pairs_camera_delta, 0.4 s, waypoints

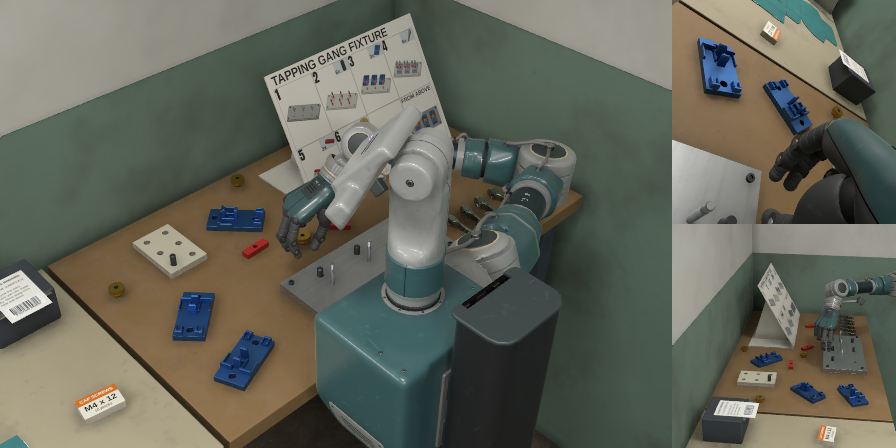R -56 42 1669, -8 80 60, -88 22 -42, 23, tips 15 28 124, 24 66 125, 6 66 125, -10 41 65, -21 39 59. Base. Camera 1159, 0 -78 -62

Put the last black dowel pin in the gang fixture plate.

position x=-160 y=-10 z=+21 rotation rx=+0.2 ry=+0.1 rz=-0.3 grip=+1 thumb thumb_x=+0 thumb_y=-1 thumb_z=+0 index index_x=+0 index_y=+1 index_z=+0 middle middle_x=+0 middle_y=+0 middle_z=+0 ring ring_x=+0 ring_y=+0 ring_z=+1 little little_x=+0 little_y=+0 little_z=+1 | base forward=+0 left=+0 turn_left=+0.0
